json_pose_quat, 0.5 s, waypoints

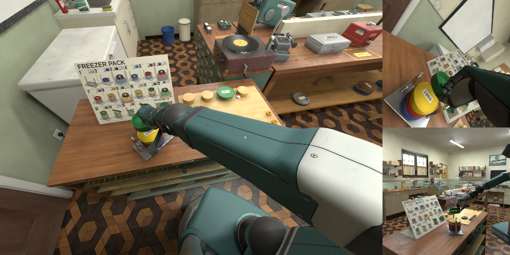R 180 481 1007, 14 22 -96, 15 96 25, 0, tips 15 40 124, 21 54 125, 4 54 125. Base. Head 30 56. Camera 2 208 1421, 49 28 -83, 49 -87 0
{"arm": {"position": [0.180, 0.481, 1.007], "rotation": [0.061, 0.086, 0.987, 0.119], "gripper": 0.000, "thumb": [0.015, 0.040, 0.124], "index": [0.021, 0.054, 0.125], "middle": [0.004, 0.054, 0.125]}, "base": [0.000, 0.000, 0.000], "head": [0.518, 0.976]}

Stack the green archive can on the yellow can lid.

{"arm": {"position": [0.176, 0.481, 0.983], "thumb": [0.017, 0.053, 0.119], "index": [0.020, 0.045, 0.121], "middle": [0.004, 0.051, 0.123]}}
